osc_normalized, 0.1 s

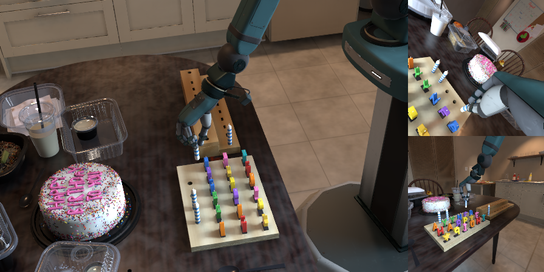R 617 39 134, 0 0 -100, 100 4 0, 3, tips 15 37 125, 21 52 126, 4 58 126. Base. Camera 909 1052 1016, -23 -74 -63, -94 34 -6

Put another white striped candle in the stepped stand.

[-0.077, -0.110, 0.001, 0.001, 0.006, -0.063, 1.00, 0.000, 0.000, 0.000, 0.000, 0.000, 0.000, 0.000, 0.000, 0.000, 0.000, 0.000, 0.000]
